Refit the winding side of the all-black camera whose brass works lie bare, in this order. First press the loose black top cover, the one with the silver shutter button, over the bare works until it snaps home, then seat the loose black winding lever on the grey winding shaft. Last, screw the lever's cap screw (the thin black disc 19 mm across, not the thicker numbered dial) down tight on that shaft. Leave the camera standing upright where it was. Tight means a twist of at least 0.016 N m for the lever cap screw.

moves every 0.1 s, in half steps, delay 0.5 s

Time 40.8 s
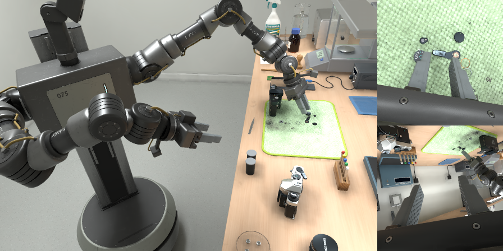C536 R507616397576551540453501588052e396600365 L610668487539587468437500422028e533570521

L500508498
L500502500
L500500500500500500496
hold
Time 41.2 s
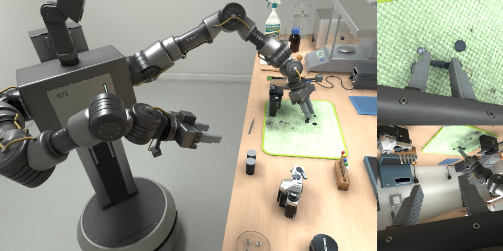C536 R507616397576552540453501588052e396600365 L613672485538587468436500423028e535575519

hold
hold
hold
hold
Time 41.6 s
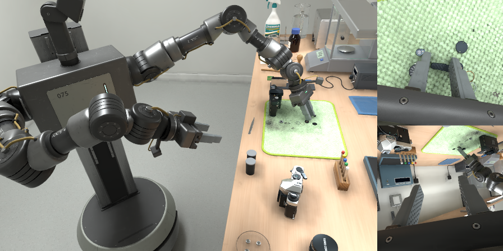C536 R507616397576551540453501588052e396600365 L614673485538587468436500423028e536575519

L500500500500500500495
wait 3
L498500500500500500495
hold
hold
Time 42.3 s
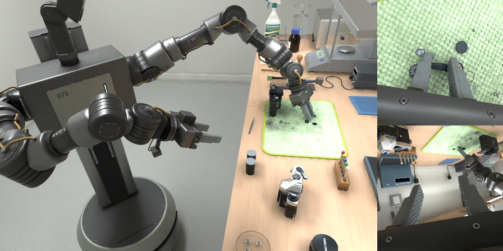C536 R507616397576551540453501588052e396600365 L614673485538587468436500423022e536575519

L500500500
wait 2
L500490500
L500478502502496500500
L496462504502484502500
L492450506502470504500
L484444510502462506500
L478446514504460506500
L470452521504460504500
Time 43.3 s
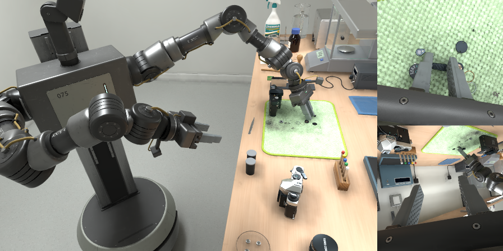C536 R507616397576552540453501588052e396600365 L614673485538587468436500423022e535574519

L466458523502462502500
L461462527502462502500
L457468529502462502500e470452495
L453472529502460500500e470454493
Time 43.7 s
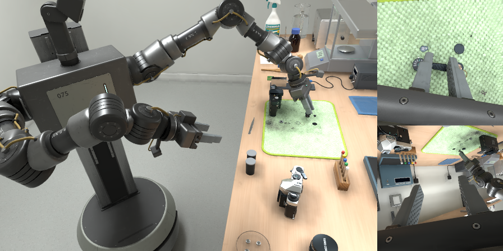C536 R507616397576551540453501588052e396600365 L612664486541588477452499413022e531565517

L453476529502460498500e472458495
L451480529500460498500e474462497
L451484531500460498500e476468498
L449488529500462496500e480478508
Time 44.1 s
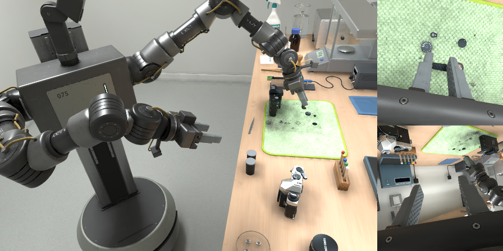C536 R507616397576551540453501588052e396600365 L605656491544589489475500403022e526555517

L449490527502462496500e484488518
L456494523502468496500e493498526
L466498519500474496500e497504526
L480500510e500504518
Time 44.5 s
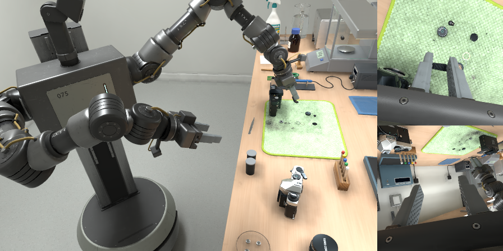C536 R507616397576551540453501588052e396600365 L596652496546589501501500400022e521548517

Le500502508
hold
hold
hold
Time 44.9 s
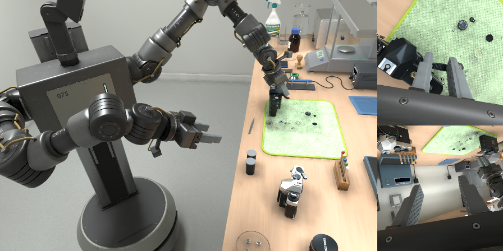C536 R507616397576551540453501588052e396600365 L587650501547587512524500403022e518547521

L486500506
L472500513
L464500517
L464502517
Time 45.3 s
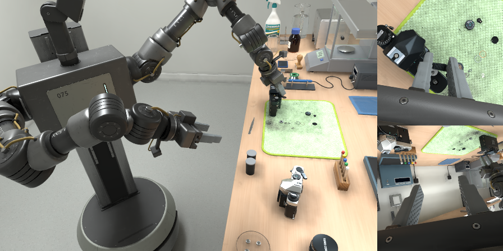C536 R507616397576551540453501588052e396600365 L586650502548587514528500404022e518547522

L466510517
L472514515
L482512508
hold
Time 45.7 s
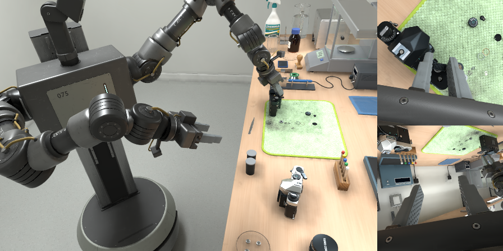C536 R507616397576551540453501588052e396600365 L582650504548587514528500404022e517546524

hold
hold
hold
hold
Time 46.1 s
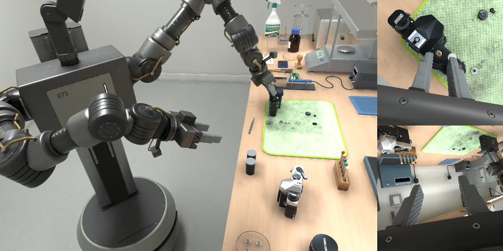C536 R507616397576551540453501588052e396600365 L577652506548587514528500404022e515545527

L498500502
L498502502
L500504500500500498500
L500504500
hold
L498502500
L500502500
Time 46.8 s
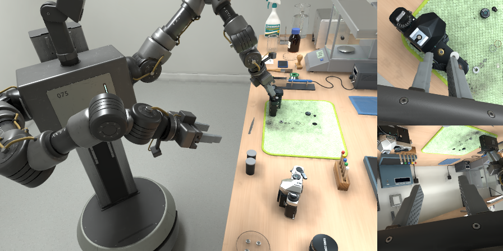C536 R507616397576551540453501588052e396600365 L576652506548587514528500404022e515545527

L500504500
L500504500
L500504500
L500506500
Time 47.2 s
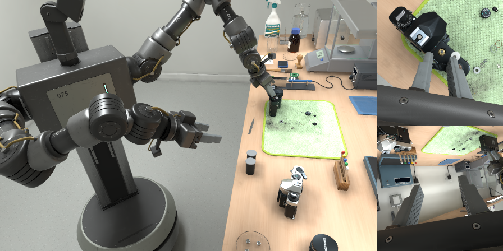C536 R507616397576551540453501588052e396600365 L576653506548587514528500404022e516546527

L500506500
L500500500
hold
hold
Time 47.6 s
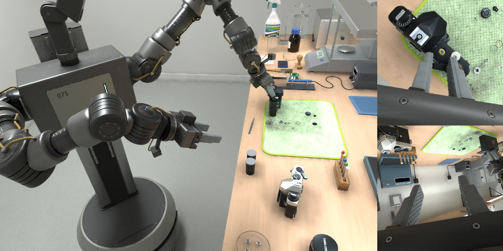C536 R507616397576551540453501588052e396600365 L576654506549586514528500404022e516546527

hold
hold
hold
L500500500500500500510
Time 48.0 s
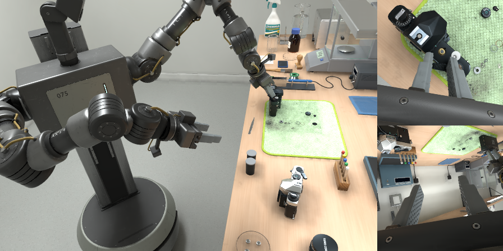C536 R507616397576551540453501588052e396600365 L576654506548586514528500404022e516546527

L500500500500500500505
hold
hold
hold
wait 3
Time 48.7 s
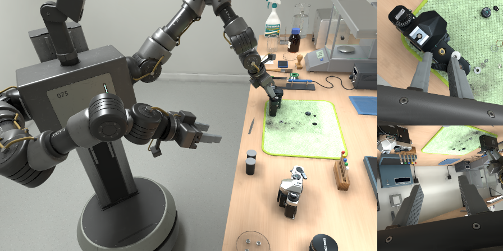C536 R507616397576551540453501588052e396600365 L576654506548587514528500404031e516546527

L502484498500502500500
L508470492500504500500
L535468469500514502500
L563482443500522502500
L584502424500528502500
L590518418500530502500
L588530420498532500500e549548449
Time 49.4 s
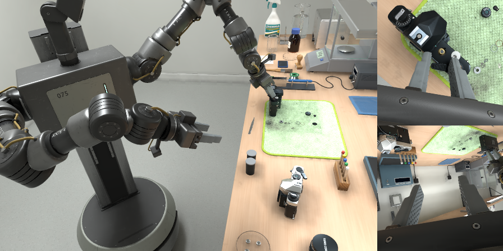C536 R507616397576552540453501588052e396600365 L577652506548587513527500404027e515545527

L584536422498532498500e549554447
L578548426500532498500
L573560432500530498500
L553566451500526498500
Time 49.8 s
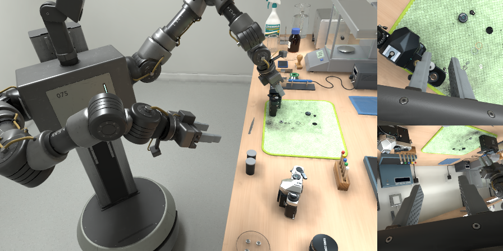C536 R507616397576551540453501588052e396600365 L588650496548587507513500401027e521550522

L533560469498520498500
L514538486498512498500
hold
hold
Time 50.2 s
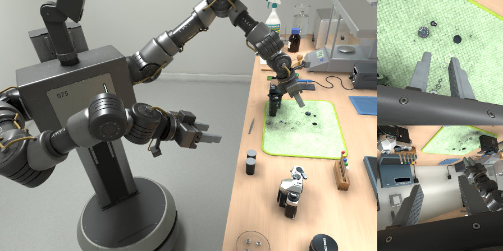C536 R507616397576551540453501588052e396600365 L604657481549587497493500400027e530561511

hold
hold
hold
L510506498
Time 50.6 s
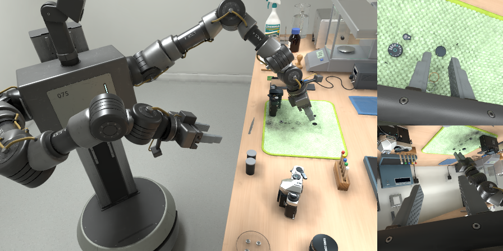C536 R507616397576552540453501588052e396600365 L610667476548587491482500402027e534568509

L518510496500500498500
L524516496
L524518496
L520520496
L514520498
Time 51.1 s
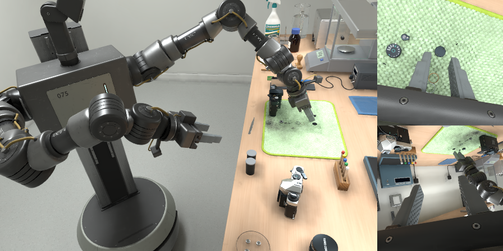C536 R507616397576551540453501588052e396600365 L610667476549587491481500402027e534568509

L508518500
L502514500
hold
L498502500
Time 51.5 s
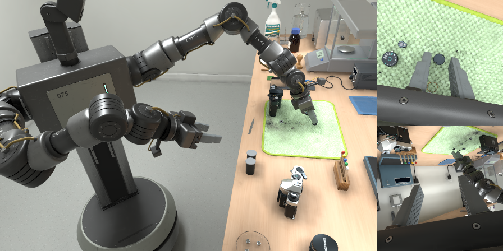C536 R507616397576552540453501588052e396600365 L615670475549587491481500402027e536573506

hold
L500502500500500500497
hold
hold
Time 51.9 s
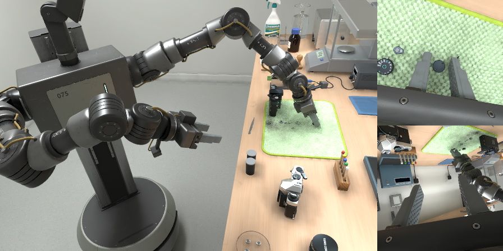C536 R507616397576552540453501588052e396600365 L616674475549586491481500402027e537575505

L500502500500500500497
hold
L500502500500500500497
hold
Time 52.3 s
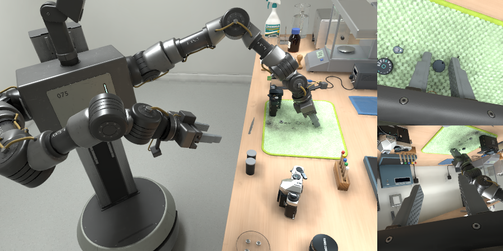C536 R507616397576551540453501588052e396600365 L616674475550586491481500402024e537575505

L500502500500500500497
hold
L500502500500500500497
hold
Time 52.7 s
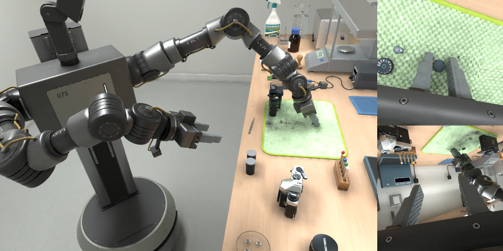C536 R507616397576551540453501588052e396600365 L616674475550586491482500402018e537575505

L500502500500500500497
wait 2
L500490500
L498476502
L490446506
L478422516
L463416529
L449424541
L437442549e455434559
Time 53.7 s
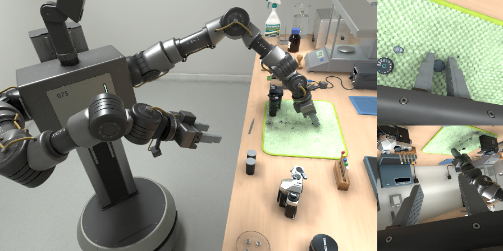C536 R507616397576552540453501588052e396600365 L616672475550586491481500402018e537574505

L429454553
L423466556
L421474554
L429484547
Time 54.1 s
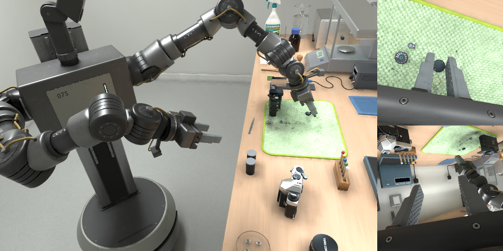C536 R507616397576551540452501588052e396600365 L610658479550586490481500402018e531563514

L445492535502500502500
L468498519
L486500506
hold
